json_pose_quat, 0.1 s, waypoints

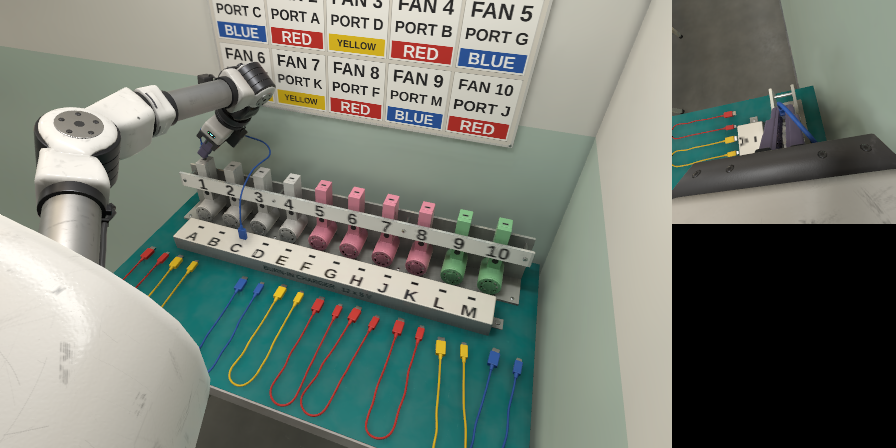R 857 349 176, -2 65 -76, 100 4 1, 7. Base. Camera 186 -261 691, 69 31 -65, 40 -92 -1
{"arm": {"position": [0.857, 0.349, 0.176], "rotation": [0.247, -0.648, -0.678, -0.241], "gripper": 0.007}, "base": [0.000, 0.000, 0.000]}

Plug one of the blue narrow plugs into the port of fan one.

{"arm": {"position": [0.857, 0.350, 0.177], "rotation": [0.242, -0.653, -0.676, -0.242], "gripper": 0.000}, "base": [0.000, 0.000, -0.001]}
